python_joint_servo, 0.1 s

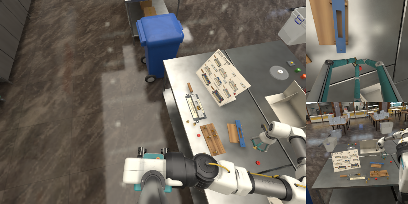R joints 66 105 -96 79 -95 68 -83, 192 -770 952, -19 -20 -96, -45 -85 26, 7, tips 0 -13 199, 1 1 198, -12 8 199. Torso joints 494. Base. Camera 32 -12 1997, 42 3 -91, 4 -100 -1
arm.servo_j([1.158, 1.826, -1.667, 1.380, -1.652, 1.192, -1.453])
arm.gripper.move(0.007)
arm.move_thumb(0.000, -0.013, 0.199)
arm.move_index(0.001, 0.001, 0.198)
arm.move_middle(-0.012, 0.008, 0.199)
torso.move(0.494)
base.move(0.000, 0.000, 0.000)

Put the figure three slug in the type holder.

arm.servo_j([1.097, 1.618, -1.522, 1.601, -2.042, 1.505, -1.171])
arm.gripper.move(0.000)
arm.move_thumb(0.000, -0.006, 0.197)
arm.move_index(-0.003, -0.001, 0.196)
arm.move_middle(-0.002, -0.001, 0.195)
base.move(0.000, 0.000, -0.001)
